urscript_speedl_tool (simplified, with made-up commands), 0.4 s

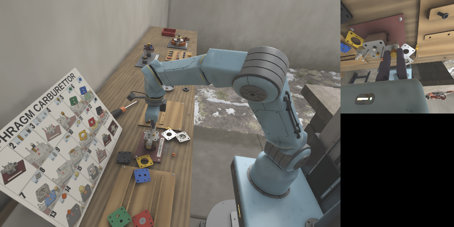R -23 488 593, 0 100 0, 8 0 100, 14. Camera 579, 5 60 80, 100 -8 0

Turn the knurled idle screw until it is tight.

speedl(in_tool([-0.012, -0.004, 0.000, -0.01, 0.00, 1.77]), a=5)
rq_move(227)
